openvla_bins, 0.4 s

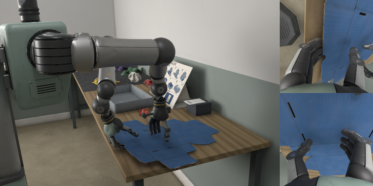R 101 201 1257, 5 96 28, -48 -22 85, 79, tips 0 -49 145, 23 48 147, 0 48 146, -23 48 147. L -80 243 1233, 38 81 45, 78 -54 30, 64, tips 0 78 144, 23 -6 146, 0 -4 146, -23 -6 146. Base. Camera 1425, -5 -96 -29

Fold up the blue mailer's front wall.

129 151 134 128 128 128 161 128 128 128 128 128 128 128 128 128 128 128 128 128 128 127 128 128 128 130 128 128 128 128 128 128 128 129 128 128 128 128 128 128 128
